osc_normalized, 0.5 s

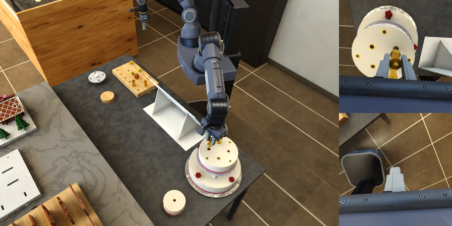R 353 -417 204, 0 0 -100, 0 -100 0, 0. L 227 738 276, 0 0 -100, 42 -91 0, 22. Base. Camera 567 1359 1235, -15 -65 -75, -97 22 0

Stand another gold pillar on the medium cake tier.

[0.000, 0.000, 0.000, 0.000, 0.000, 0.000, 0.99, -0.002, 0.005, -0.054, 0.000, 0.000, 0.000, 0.99, 0.000, 0.000, 0.000]
